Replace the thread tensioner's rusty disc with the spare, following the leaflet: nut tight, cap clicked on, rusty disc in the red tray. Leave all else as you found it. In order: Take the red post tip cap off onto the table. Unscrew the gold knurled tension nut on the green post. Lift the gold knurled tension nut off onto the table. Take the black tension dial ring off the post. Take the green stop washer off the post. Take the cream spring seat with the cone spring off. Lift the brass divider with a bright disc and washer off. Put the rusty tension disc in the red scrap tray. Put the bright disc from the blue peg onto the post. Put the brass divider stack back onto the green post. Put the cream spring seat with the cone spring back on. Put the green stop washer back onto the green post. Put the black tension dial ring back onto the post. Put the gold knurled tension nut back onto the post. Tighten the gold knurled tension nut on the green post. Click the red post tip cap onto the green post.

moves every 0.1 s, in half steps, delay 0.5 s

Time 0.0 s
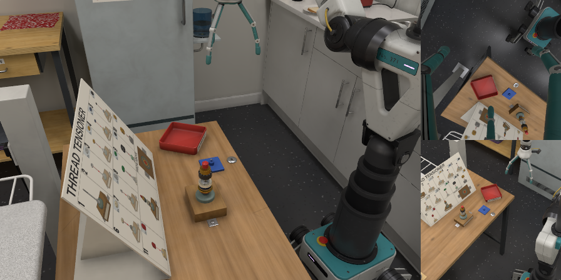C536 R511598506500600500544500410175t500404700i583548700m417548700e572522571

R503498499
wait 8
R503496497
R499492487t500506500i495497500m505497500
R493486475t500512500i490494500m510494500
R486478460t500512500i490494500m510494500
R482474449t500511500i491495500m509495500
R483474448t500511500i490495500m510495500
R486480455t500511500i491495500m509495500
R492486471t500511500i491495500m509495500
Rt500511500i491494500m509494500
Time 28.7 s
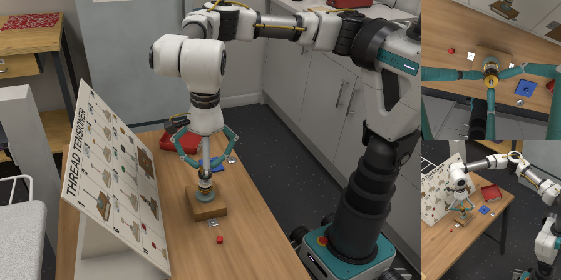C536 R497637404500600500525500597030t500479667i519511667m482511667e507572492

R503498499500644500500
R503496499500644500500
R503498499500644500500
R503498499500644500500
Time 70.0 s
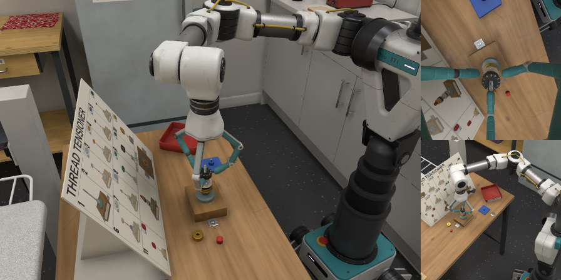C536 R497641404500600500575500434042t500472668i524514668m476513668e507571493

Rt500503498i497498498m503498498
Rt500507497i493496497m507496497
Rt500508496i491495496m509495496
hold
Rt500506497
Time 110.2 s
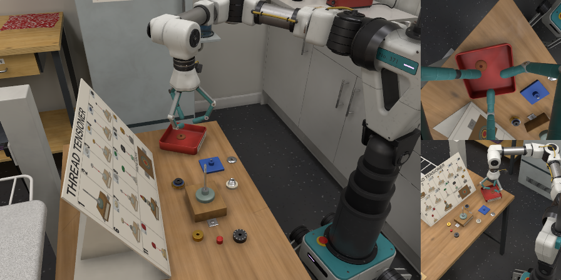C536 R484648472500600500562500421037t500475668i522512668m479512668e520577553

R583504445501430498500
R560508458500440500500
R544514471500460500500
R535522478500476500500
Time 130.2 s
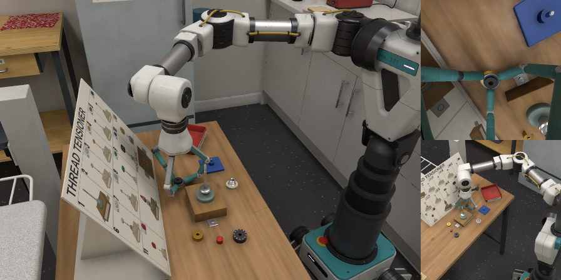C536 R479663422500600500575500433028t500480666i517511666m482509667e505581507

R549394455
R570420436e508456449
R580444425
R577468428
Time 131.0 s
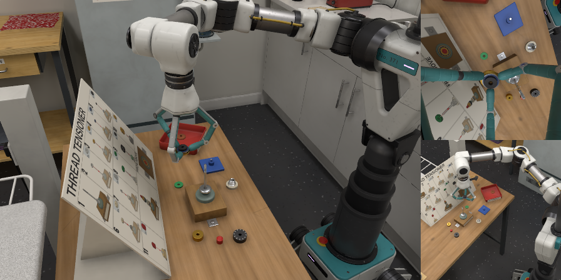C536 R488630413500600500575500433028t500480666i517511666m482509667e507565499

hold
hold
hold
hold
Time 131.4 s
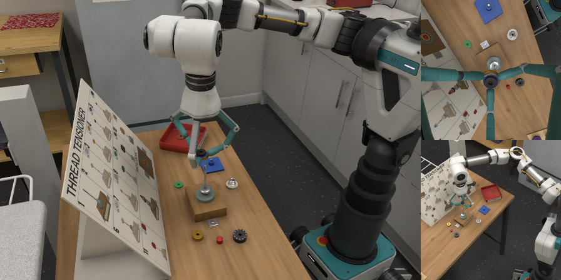C536 R496629405500600500575500433028t500480666i517511666m482509667e508564492

hold
R503502499
R503506499
R503510499
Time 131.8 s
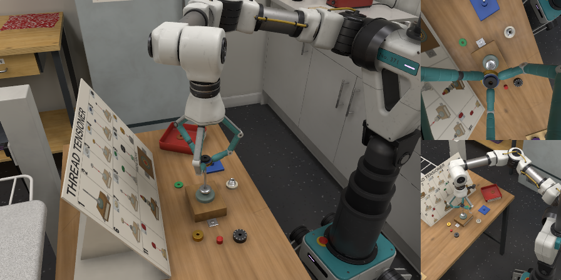C536 R497631404500600500575500433028t500480666i518510666m482510667e508565492

R503512499
R503512499
R503512499
R503512499
R503510499
hold
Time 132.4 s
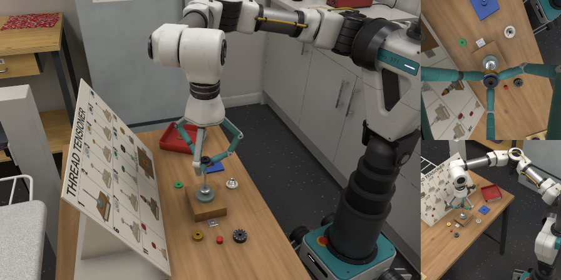C536 R497633404500600500575500433028t500480666i518510666m482510667e507566492

R503502499
hold
hold
hold
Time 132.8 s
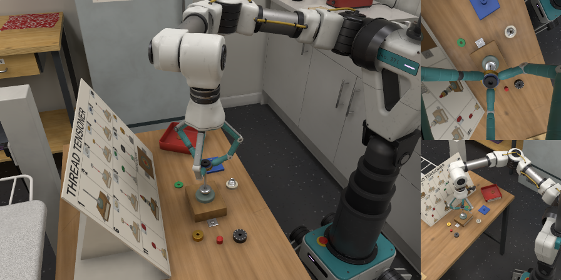C536 R497635404500600500575500433028t500480666i518510666m482510667e507567492

R503510499
R504522500
R504534500
R503538499
R503538499
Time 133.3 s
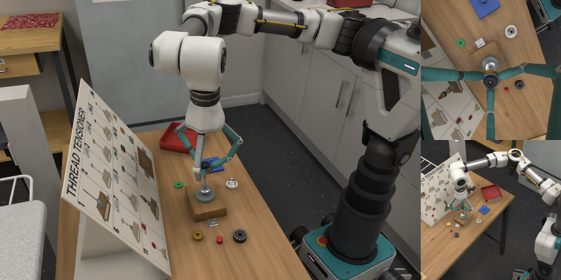C536 R497636404500600500575500433028t500480666i518510666m482510666e507567492

R503540499
R502540501
R502540501
R503532499
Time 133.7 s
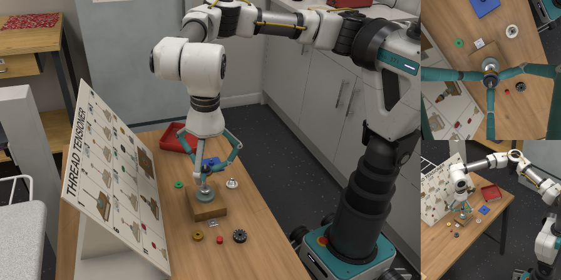C536 R497641404500600500575500433028t500480666i518510666m482510666e507570492

R503526499
hold
hold
hold
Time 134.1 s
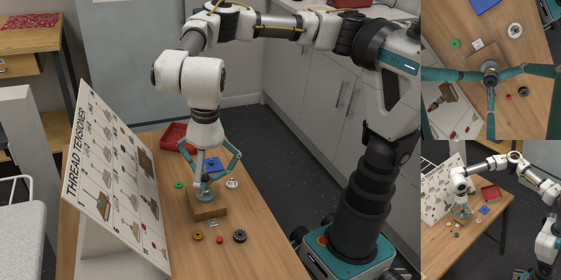C536 R497647404500600500575500433028t500480666i518510666m483510666e506573492

hold
Rt500504498i495496497m506497497
Rt500499500i499500500m501500500
Ri501500500m499500500
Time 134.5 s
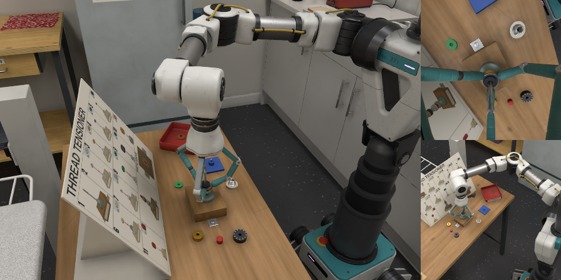C536 R497651404500600500575500433028t500480666i518510666m483510666e506575492

Rt500498500i502501500m498501500
Rt500498500i503501500m497502500
R504498500t500497500i503502500m497502500
Rt500495501i504503501m496503501
hold
Rt500497501m497502500
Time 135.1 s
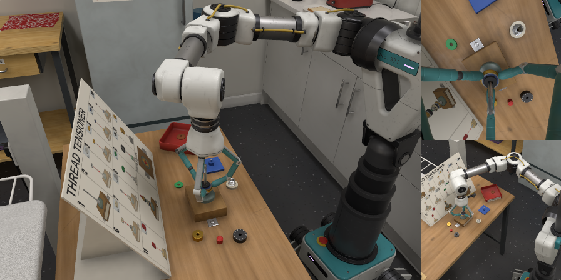C536 R497651404500600500575500433030t500479666i519510666m482510667e506575492

hold
R503490499m499500500
R503474499
R503448499
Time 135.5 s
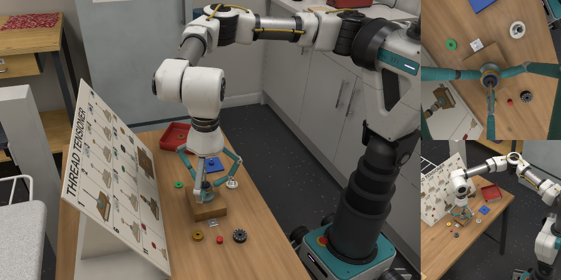C536 R497651404500600500575500433040t500474667i523513667m477513667e506575492

R503422499
R503404499
R504394502
R511406509
R525428523
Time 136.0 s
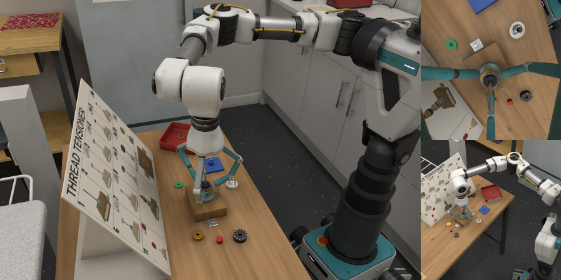C536 R497648404500600500575500433042t500473667i524514667m476514667e506573493

R545456542
R567478564
R579504576e499496577
R577528575e498508573
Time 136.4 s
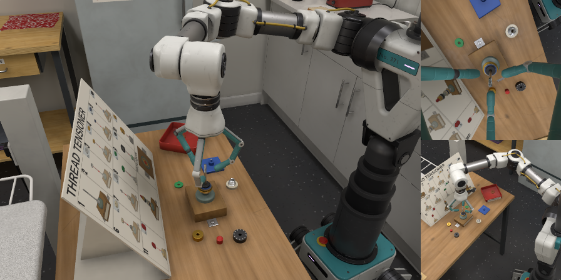C536 R497634404500600500575500434042t500473667i524514667m476514667e507566493

R564554561
R542576539
R526590521
R514592508
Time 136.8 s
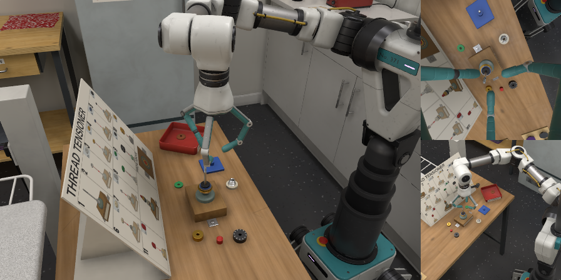C536 R504627411500600500575500433042t500473667i524514667m476514667e507563502

R507590503
R504586500
R503578499
R503566499
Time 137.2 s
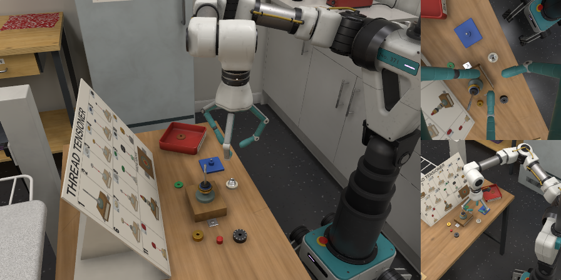C536 R514638421500600500575500433042t500473667i524514667m476514667e507568510

R503546499
R503524499
hold
R503502499
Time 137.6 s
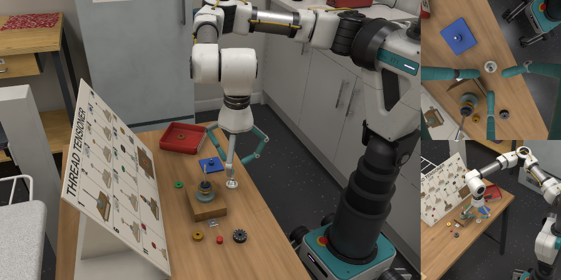C536 R514653422500600500575500433042t500473667i524514667m476514667e506575509

hold
hold
hold
hold
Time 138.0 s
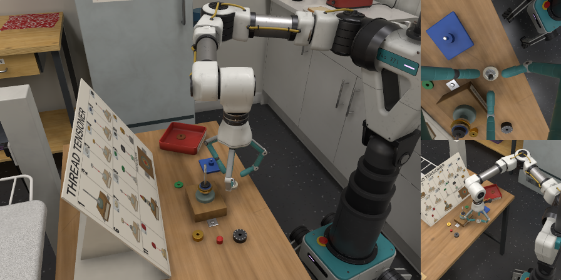C536 R515659421501600500575500433042t500473667i524514667m476514667e506578509

R502506501
R502514501
R504522502
R502524501
R502524501
R503524499
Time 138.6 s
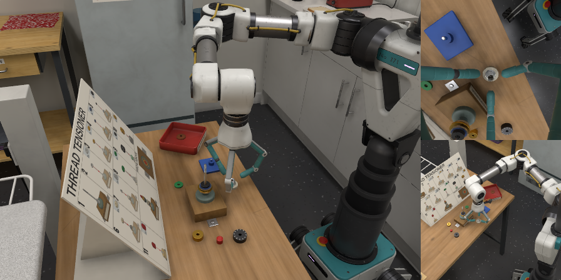C536 R515659421500600500575500433042t500473667i524514667m476514667e506578509

hold
hold
R503500499
hold
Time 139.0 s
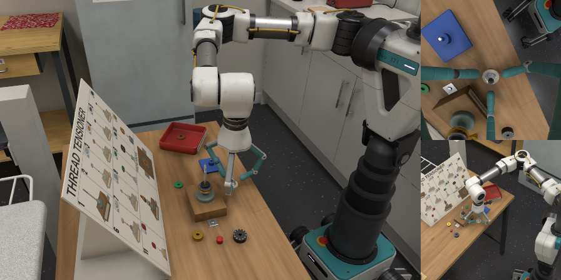C536 R514663422500600500575500433042t500473667i524514667m476514667e506580509

hold
Rt500505500i495497500m505497500
Rt500510500i491494500m510495500
Rt500502500i498499499m502499499
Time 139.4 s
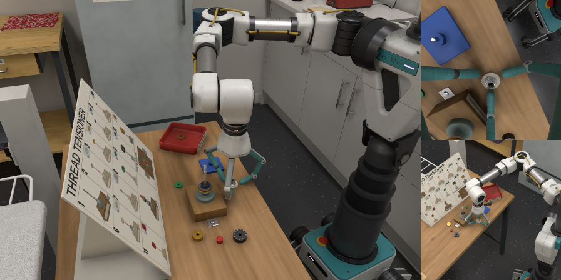C536 R514666422500600500575500433042t500473667i524514667m476514667e505581509

Rt500504498i494497497m505497497
Rt500506496i491495495m508495495
Rt500508496m509495496
Rt500507497
hold
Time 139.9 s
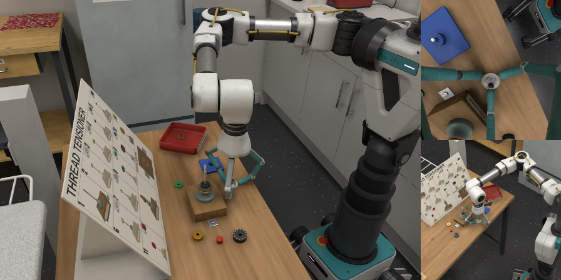C536 R515666422500600500575500433031t500478667i519511667m481511667e505581509

Rt500506498
Ri492495496
hold
hold
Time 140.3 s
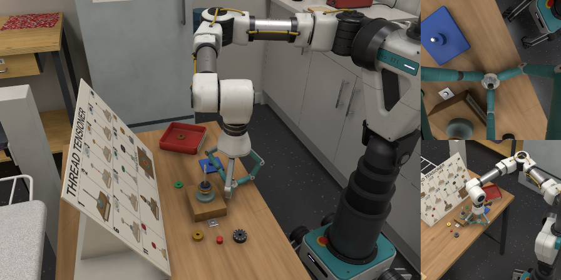C536 R514666422500600500575500433026t500480665i517510666m483510666e505581509

R503492499
R503484499
R503468499
R503448499e501472507
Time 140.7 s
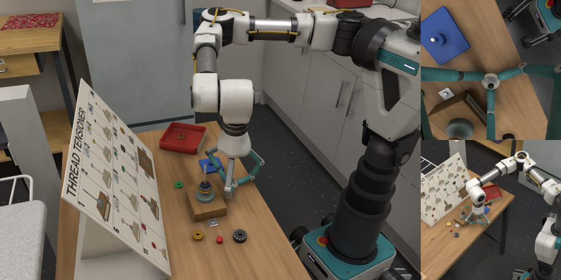C536 R514666422500600500575500433026t500480666i516510666m483510666e505581509

R503418499e503454508
R503392499e505446504
R503370499
R500362496
R487370484
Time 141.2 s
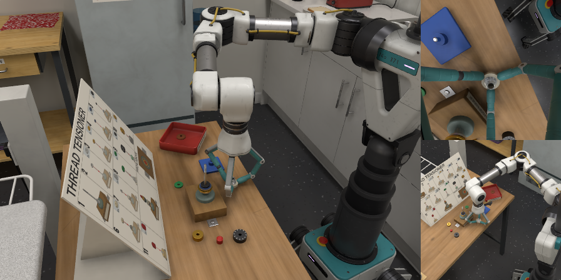C536 R514663422500600500575500433026t500480666i516510666m483510666e506579510

R472388469
R449420445
R431450426
R425478420
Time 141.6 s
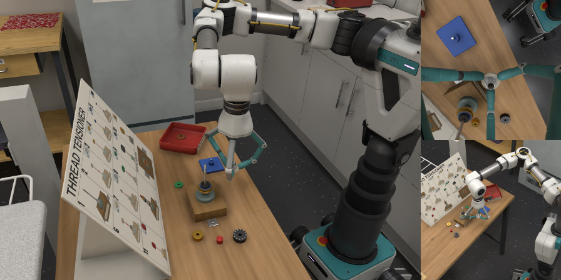C536 R514643421500600500575500433026t500480666i516510666m483510666e506570510

R433496427
R452514448
R472524469
R488522487
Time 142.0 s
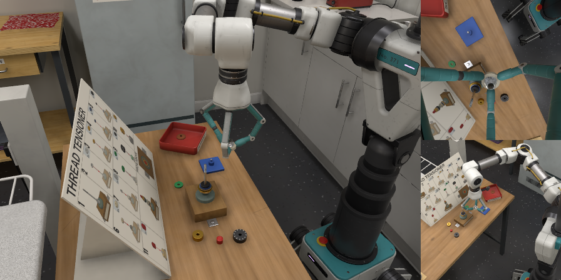C536 R507628414501600500575499434026t500480666i516510666m483510666e507564503

hold
hold
R503498499499500502500
R503498499
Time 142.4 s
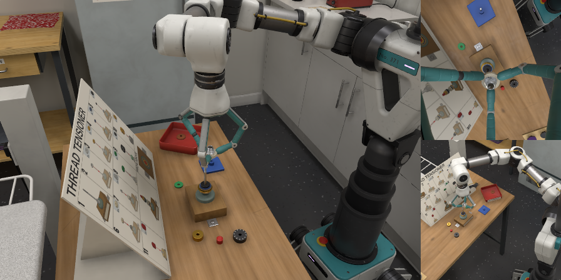C536 R498629405501600500575499433026t500480666i516510666m483510666e508565492

hold
R503500499
R504504500
R504508500
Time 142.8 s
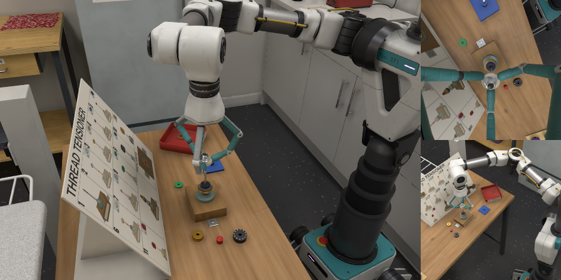C536 R497631404501600500575500434026t500480666i516510666m483510666e508566492

R504512500
R503512499
R503512499
R502512501
R504512502
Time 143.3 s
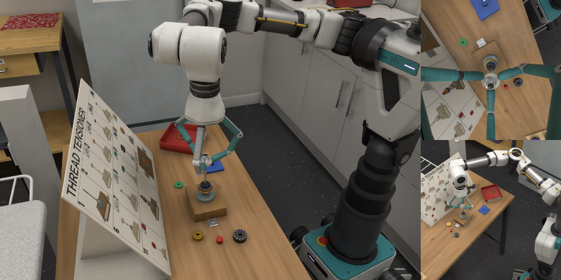C536 R497632404500600500575500434026t500480666i516510666m483510666e507566492

R504514500
R504514500
R503510499
R503506499
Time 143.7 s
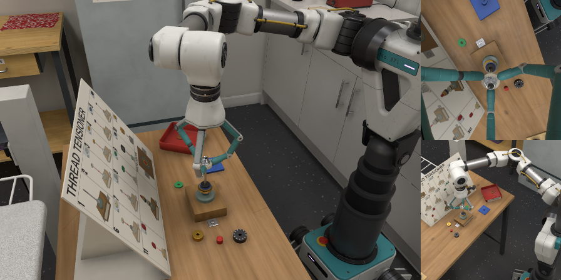C536 R497634404500600500575500434026t500480666i516510666m483510666e507567492

hold
hold
hold
R503508499
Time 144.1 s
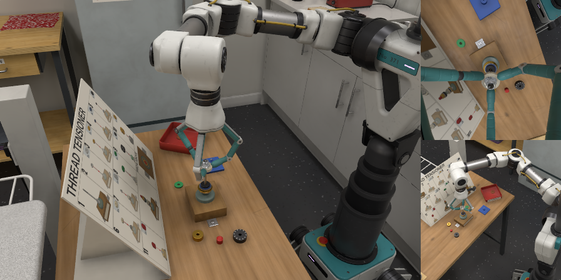C536 R497636404500600500575500433026t500480666i516510666m483510666e507568493

R503518499t500505498m509496497
R503528499
R503532499
R504534500
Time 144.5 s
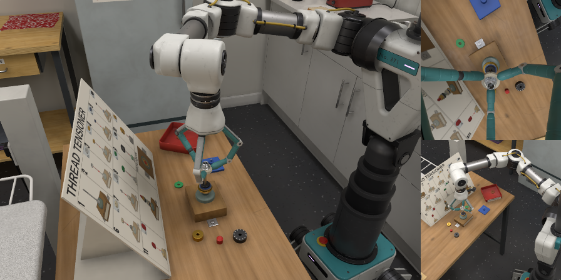C536 R497637404500600500575500433026t500480666i516510666m483510666e507569493

R504534500
R503528499
R503520499
hold
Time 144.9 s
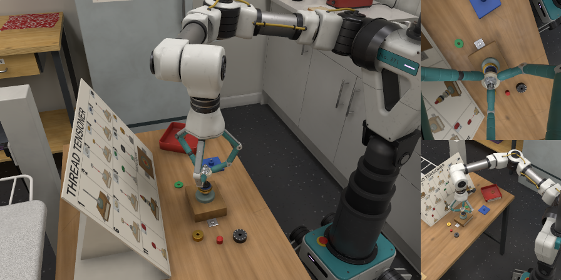C536 R497641404500600500575500433026t500480666i517510666m483510666e507570493

R503504499
hold
hold
hold
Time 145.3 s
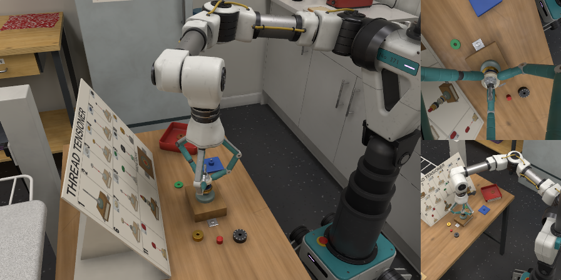C536 R497647404500600500575500434026t500480666i517510666m483510666e506573493

Rt500504499i494496497m506497497
Rt500501499i498499499m502499499
Rt500499500i500501500m499500500
Ri501501500m499501500
Rt500498500i502501500m499501500
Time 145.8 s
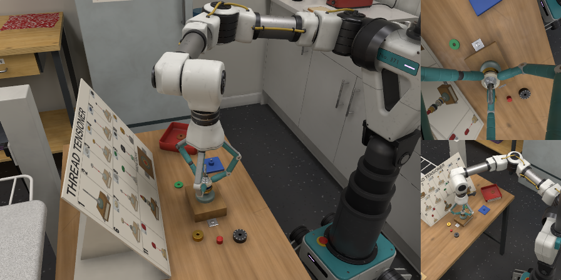C536 R497647404500600500575500434026t500480666i517510666m483510666e506573493

Rt500498500i502501500m498501500
Rt500497500i503501500m498501500
Ri503501500m497502500
R503496499t500498501i502501501
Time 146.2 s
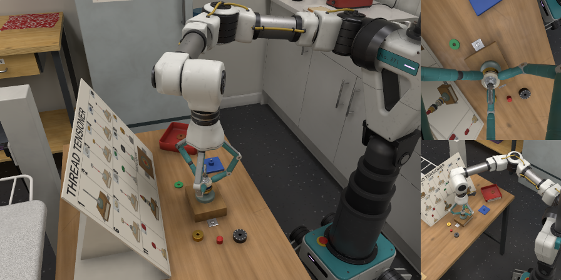C536 R497647404500600500575500434029t500479666i518511666m482511667e506573493

R503484499i501501501m498501501
R503466499
R504438500e504470502
R504416502e506456500
